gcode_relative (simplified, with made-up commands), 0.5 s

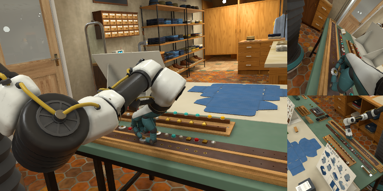R 412 -352 21, 2 4 -100, 35 94 5, 14, tips 17 26 107, 17 66 108, 7 44 74, -10 40 66, -22 39 59. Base. Camera -107 -703 343, 81 53 -27, 52 -85 -10

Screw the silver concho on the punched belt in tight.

G91 G1 X-0.2 Y0.2 Z0.4 A-0.1 B-0.3 C2.4 S9.1
M100 (thumb) 0.2 -0.2 -1.6
M100 (index) 1.7 -3.0 -2.4
M100 (middle) 0.0 0.8 -2.5
M100 (ring) 0.0 -0.1 -2.6
M100 (little) 0.3 0.5 -3.2
